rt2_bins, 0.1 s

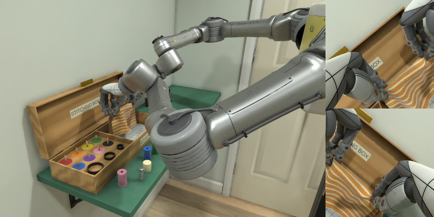R 712 -40 133, 25 4 -97, 96 8 25, 0, tips 18 45 133, 24 59 135, 6 59 135, -11 54 132. L 726 96 137, 24 -9 -97, -92 29 -25, 0, tips 17 -42 135, 26 -54 135, 6 -54 136, -12 -51 132. Base. Camera 296 808 498, 29 -87 -39, -95 -32 3

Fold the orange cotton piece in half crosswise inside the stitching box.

0 132 128 128 128 123 128 255 128 127 128 128 128 128 128 128 128 128 128 128 132 128 128 126 123 128 255 128 128 128 128 128 128 128 128 128 128 128 128 128 128 128
